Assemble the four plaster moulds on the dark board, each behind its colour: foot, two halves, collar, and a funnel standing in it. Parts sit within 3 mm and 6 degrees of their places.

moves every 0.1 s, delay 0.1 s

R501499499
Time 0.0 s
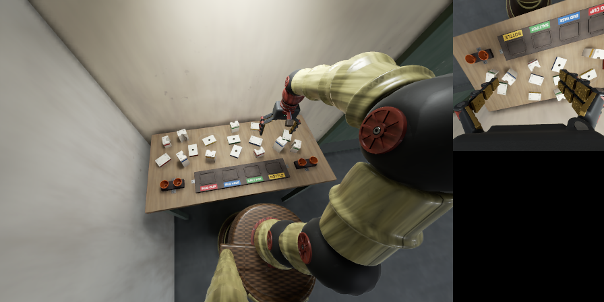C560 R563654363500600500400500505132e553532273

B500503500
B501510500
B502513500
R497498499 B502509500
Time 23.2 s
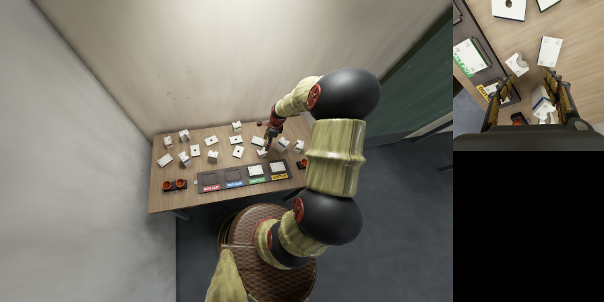C561 R565701380501600499522500598071e557554310

R486517532501510501500
R491519521501507500500
R495517509501504500500
R498511503
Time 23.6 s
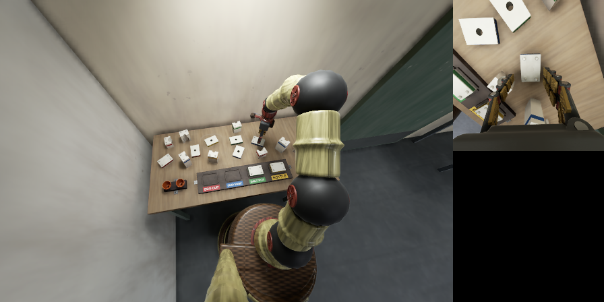C561 R559708394501600499537501593071e555563321

R501505499
hold
hold
hold
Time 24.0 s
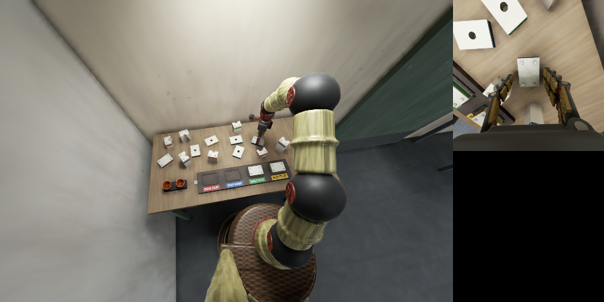C561 R558712395501600500538500593071e555565323

R501503500
R501509500
R501515499
R501516499501500500478
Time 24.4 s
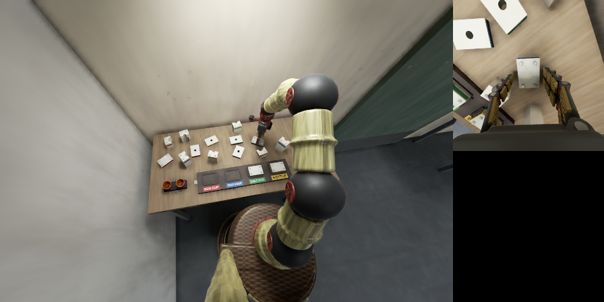C561 R558715395501600500538500593071e555567324

R501513499
R500508499
hold
Re501503508
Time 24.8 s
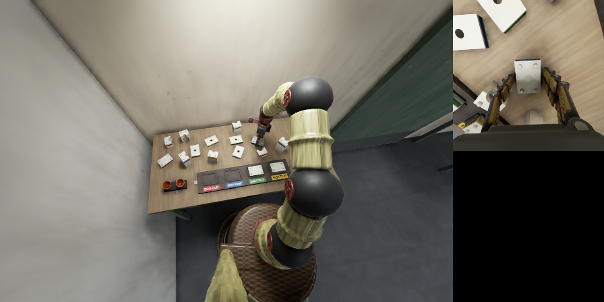C561 R558720395501600500538500593066e555570327

hold
R501499499
hold
hold
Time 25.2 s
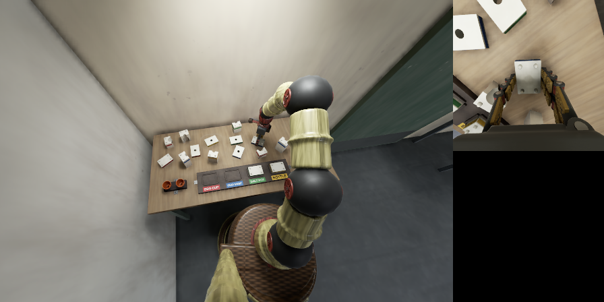C561 R558720395501600500538499593057e555570327

R501493498
R500484498
R499470496500499500490
R496459492
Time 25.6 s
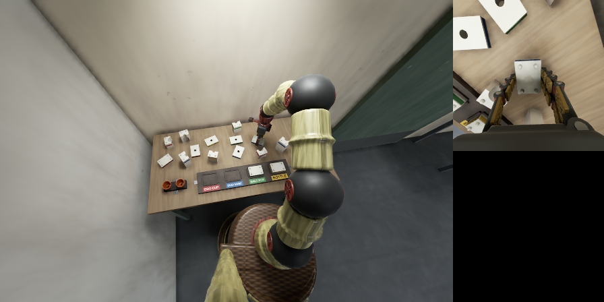C561 R558716395501600500538499593057e555568325

R491456485499497500500
R485460478499495500500
R479469470499492500500
R474478464499491500500
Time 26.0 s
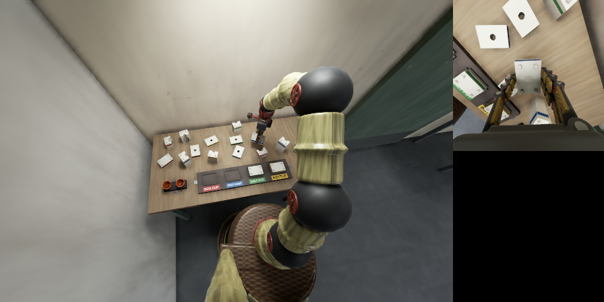C561 R553700388501600500533499595057e552557315

R472487459498490499500
R470492457498489499500
R469496456498488500500
R469498456498489500500
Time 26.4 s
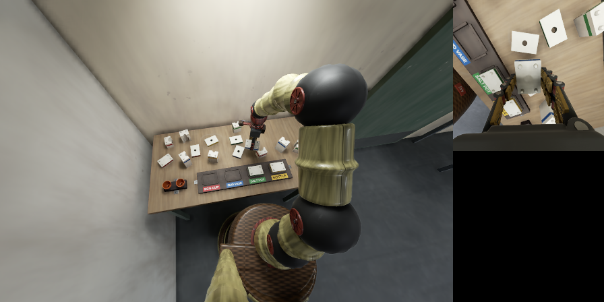C561 R539695369503600499515501599057e545547300

R469499455498489500500
R469501455498489500500
R469504455498489500500
R469508456498489500500
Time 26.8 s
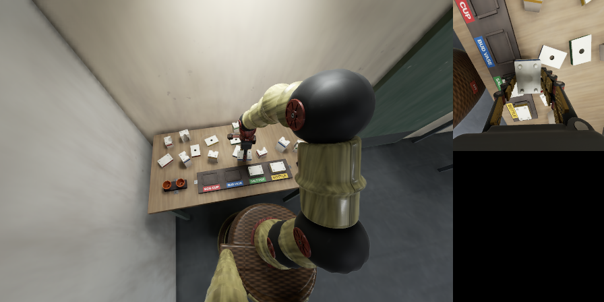C561 R528696354504600498501502600057e541544293

R471514458498489500500
R474519463498491501500e483504502
R481524472498493501500e482509511
R488526482499495501500e484513516
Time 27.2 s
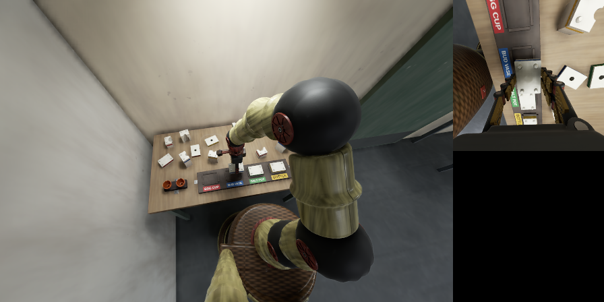C560 R515705337505600496486504599057e533546290

R494522490e488513515
R498514495e492510511
R500505497e496506506
R501500498e498503503
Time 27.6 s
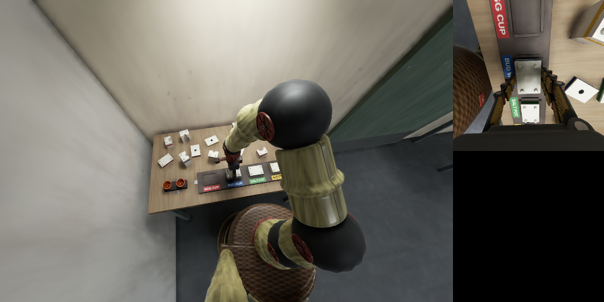C561 R513712334505600496484505599057e530549294

Re498502503
hold
hold
hold
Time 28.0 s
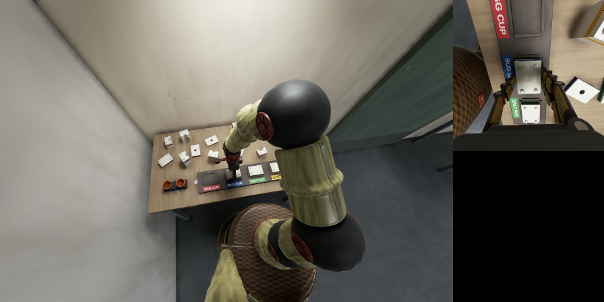C560 R513712334505600496484505599057e530549294

R501499499
R502501499
R502503499
R501503499
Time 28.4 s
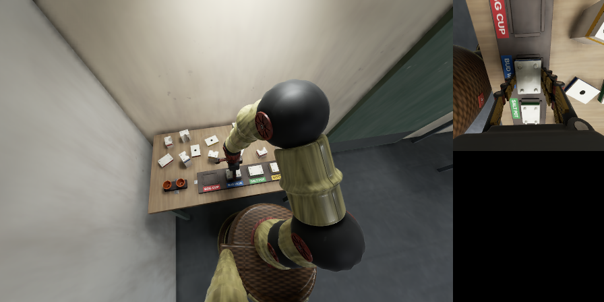C560 R513713334505600496484505599057e530549295

R500502499
R499500500
R499500501
R500501500501500501500
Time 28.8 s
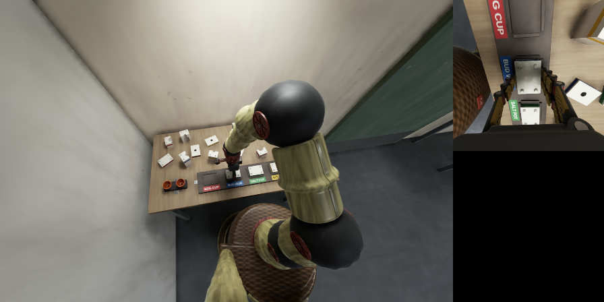C561 R513714334505600496484505599057e529550296

R501502499502500501500
R502501498503500502500
R502501498503500503500
R502501498
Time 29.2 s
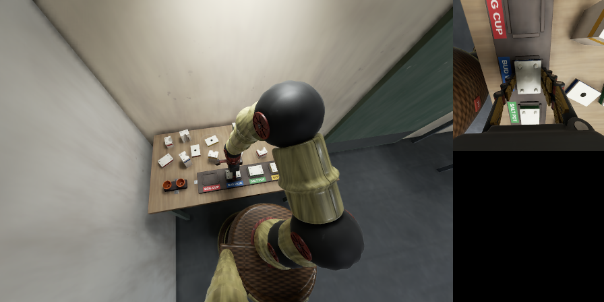C560 R513715334503600499484502599057e529551296

R502500499501500501500
hold
hold
R501500499500500500514
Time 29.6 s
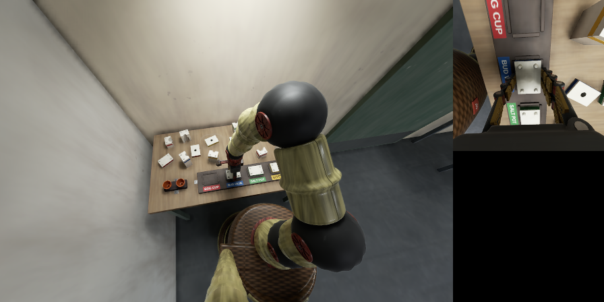C560 R513716334501600500483500599057e530551296

hold
hold
hold
hold
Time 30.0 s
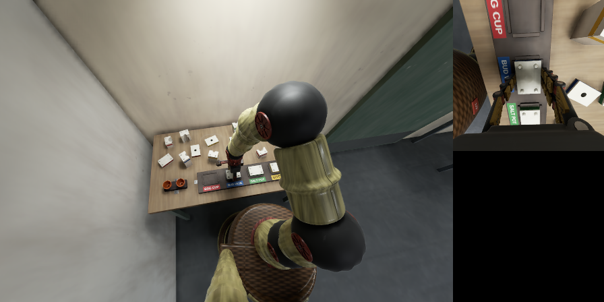C560 R513716334501600500483500599062e530551296

R501498498
hold
hold
hold
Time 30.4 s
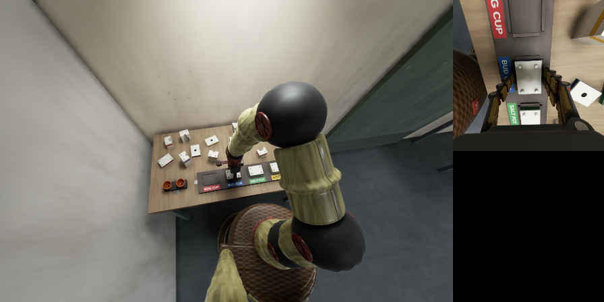C560 R513716334501600500483500599071e530551296

R500491500
R498483500
R490471501500498500500
R481464503500497500500
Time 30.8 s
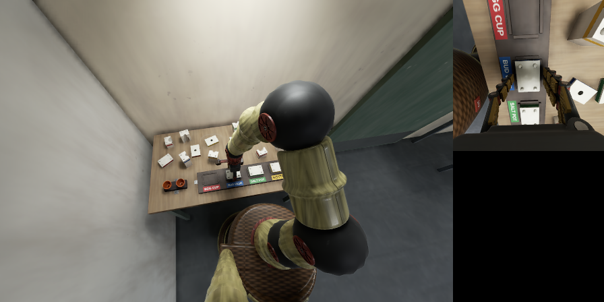C561 R511710334501600500482500598071e531547291

R468463507500495500500
R457468510500493500500
R450475511499492500500
R447481512499492501500
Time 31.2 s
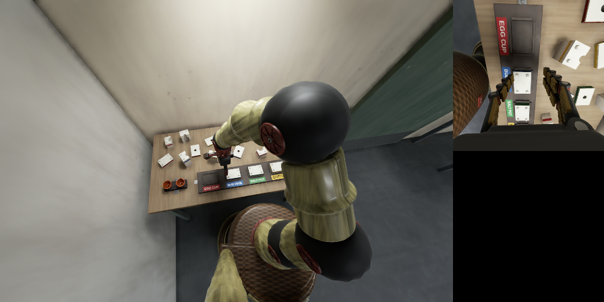C560 R495697339501600501474500596071e527543286

R446486512499492501500
R446489512500491501500
R446491512500491501500
R445493512500491501500
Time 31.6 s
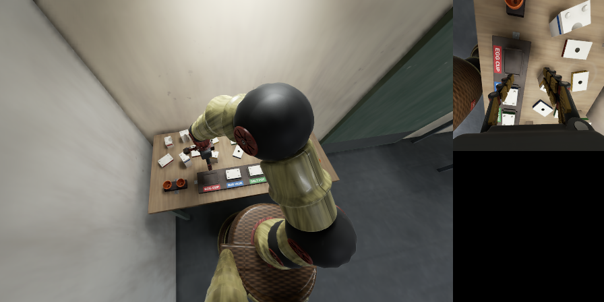C561 R475693343501600500463500593071e520545287

R445495512500491501500
R445496512500491501500
R445497512500492501500
R445498512500492502500
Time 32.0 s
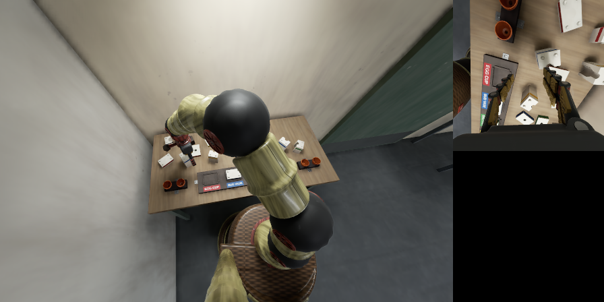C561 R451691349502600500452501587071e508551292

R446500512500491502500
R446501512501491501500
R446506512501492501500
R447511512500492501500
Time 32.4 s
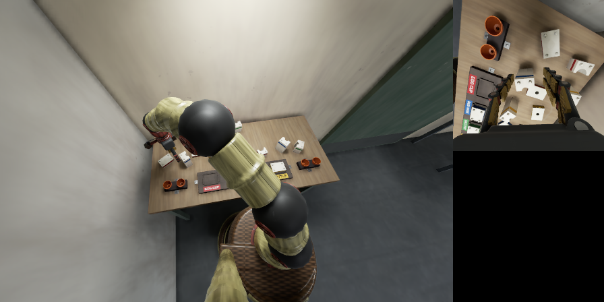C561 R425692355501600500440501580071e491564298

R453520511500492501500
R461527509501494502500
R474533505501496502500
R485533503501497501500
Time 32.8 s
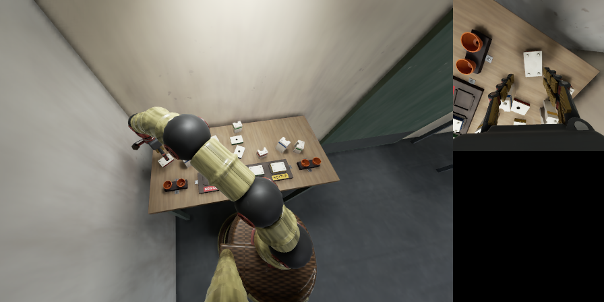C561 R410702359501600500433501574071e482576302

R494527501
R498517500
R501507499
R501500499500500501500
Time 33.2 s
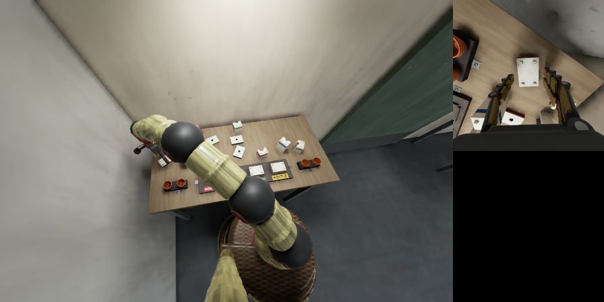C561 R407712360501600500432501573071e477585305

hold
hold
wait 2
R502498499
hold
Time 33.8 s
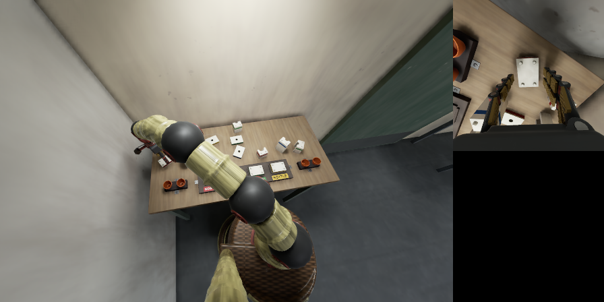C561 R406712360501600500432501573071e477586305

hold
hold
R502502499
R502507498
R501513498
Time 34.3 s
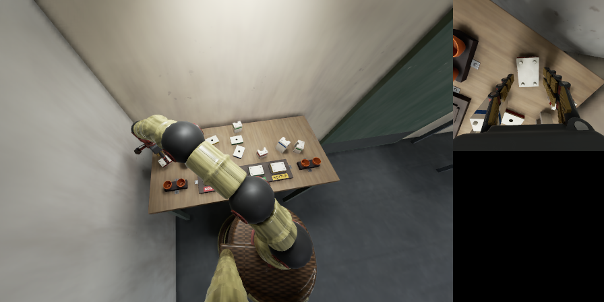C561 R407713360501600500432500573071e477586305

R501516498501500501478
R501514499
R501507499
R501501499
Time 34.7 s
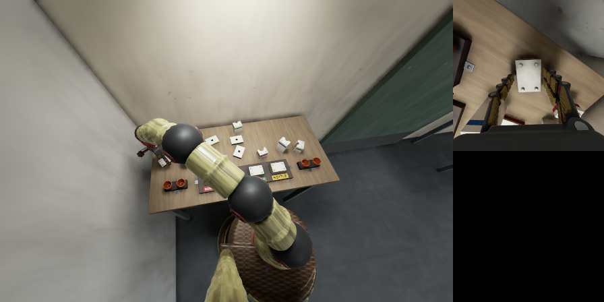C561 R407720360500600500432500573070e476590306

R501499499500500500500
hold
hold
hold
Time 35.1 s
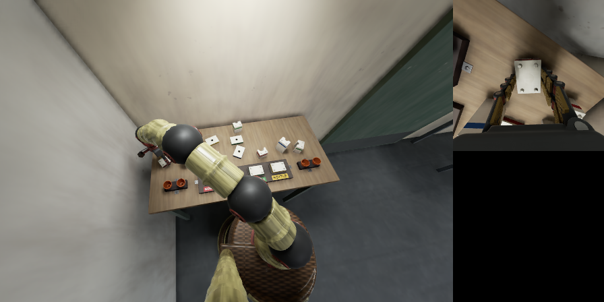C561 R407720360500600500432500573057e475590306

hold
R502491498
R503484496500501500500
R506474489500502500500
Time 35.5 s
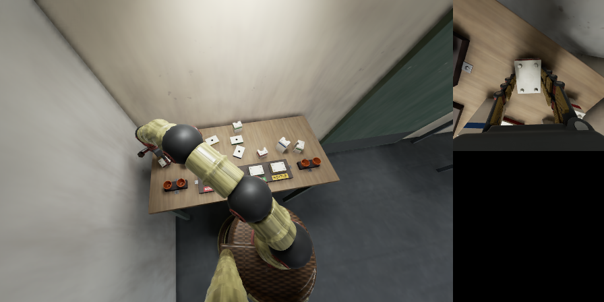C561 R407719359500600500432500573057e476588305

R512468479500504500500
R519467469500506499500
R525471462499507499500
R531479459498508499500
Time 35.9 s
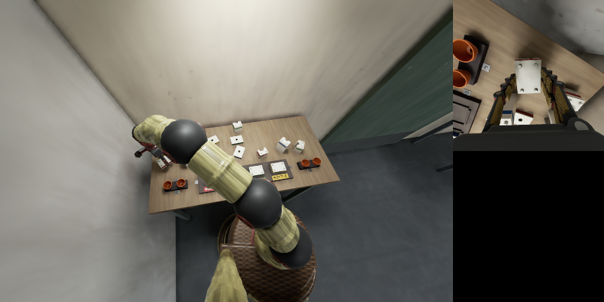C561 R411709352500600501436499577057e481577300

R535483460498510499500
R539487463498511498500
R543490466499511498500
R547493471499511498500
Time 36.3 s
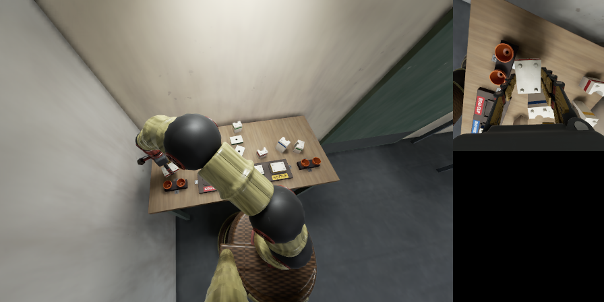C560 R425702336501600499447501585057e490563291

R550495476499511498500
R552496483499511498500
R554498489499511498500
R555501495499511498500
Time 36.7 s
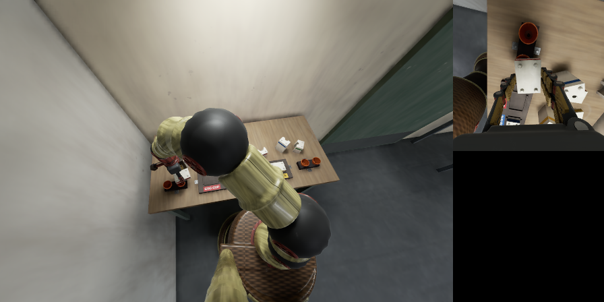C560 R447700326502600498463503593057e504552284

R554503500499510498500
R553507505499509498500
R550511508500509498500
R541517508500507498500
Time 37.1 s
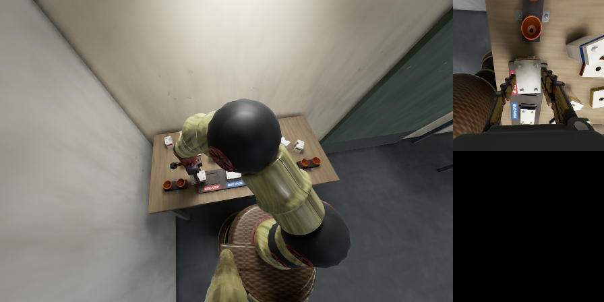C560 R467702326503600496475504597057e511549285

R530519507500505499500
R517517504
R507512501501501499500
R502505500
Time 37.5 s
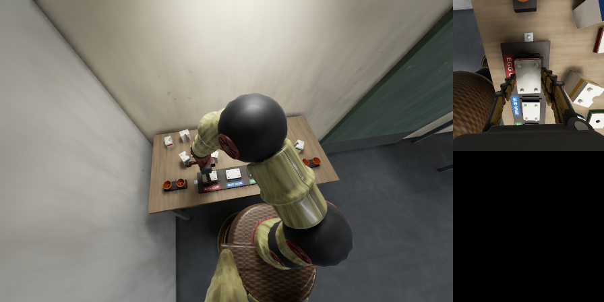C561 R480711328504600495483505598057e513552290

R501500499
hold
R501498499
hold
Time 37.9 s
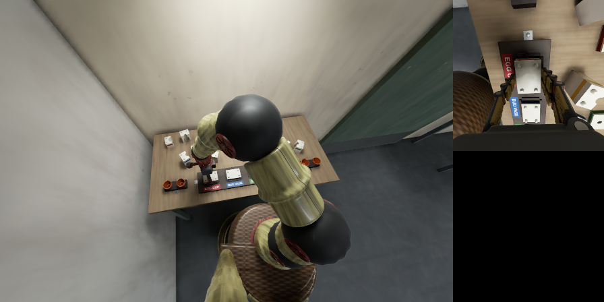C560 R480712329505600496484505599057e513553291

R500500499
R501502499
R501503499
R501502499
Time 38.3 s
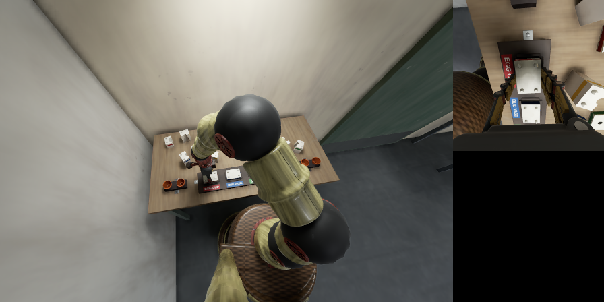C560 R480713329505600496484505599057e512553291

R499501500
R498500501
R499500501501500501500
R501501499
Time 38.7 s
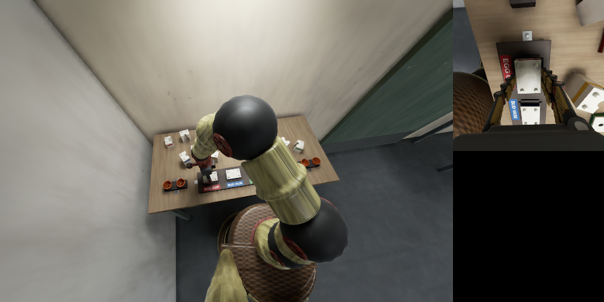C560 R479714329505600496484505599057e511554292

R502502498502500502500
R503502498503500503500
R502501498503500503500
R502500498502500502500
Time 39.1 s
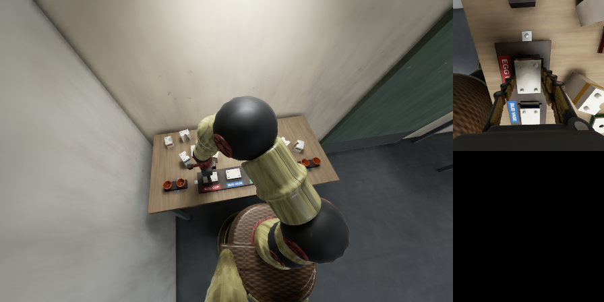C560 R480715329502600499483502599057e512554292

hold
hold
hold
R501499499500500500514
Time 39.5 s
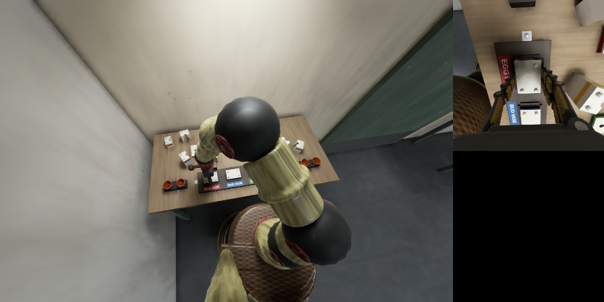C560 R480716329501600500483500599057e513554291

hold
hold
hold
hold
hold
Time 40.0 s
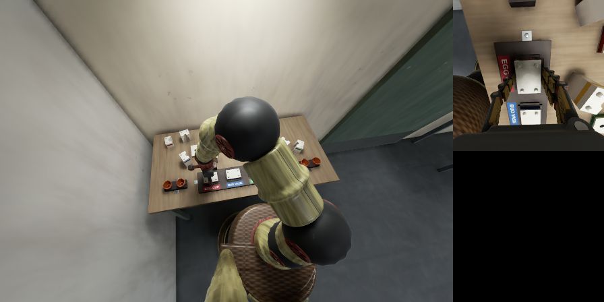C560 R480716329501600500483500599069e512554291

hold
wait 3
R500491499
R499483500
R496470504
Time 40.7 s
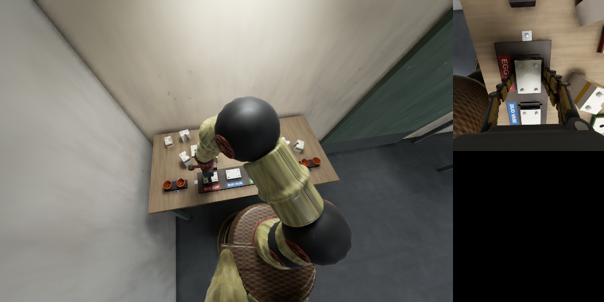C561 R480715328501600500483500599071e513554291

R491462508500499500500
R481458516
R473462522500498500500
R466469529500498500500
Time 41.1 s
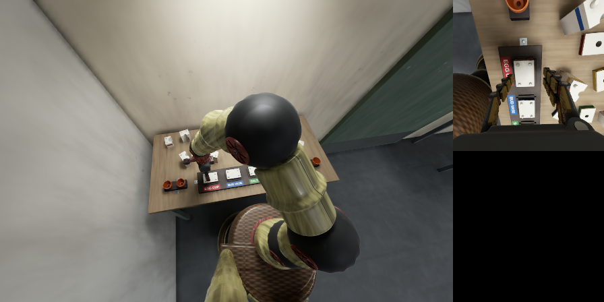C560 R475701333500600501482499598071e517548286

R463477532500497500500
R461484534500497500500
R460488534500497500500
R459492534500497501500
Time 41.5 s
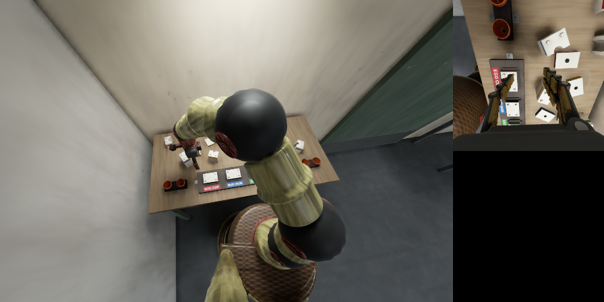C560 R458691348501600500478500598071e509551292

R459495534500497501500
R459498535
R459500535501498501500
R459501535501497501500
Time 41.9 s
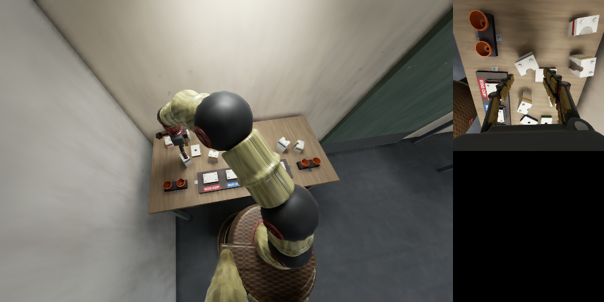C561 R443690361501600499475501597071e501559299

R459502535501497501500
R459504535501497501500
R460506534501497501500
R461510533501497501500
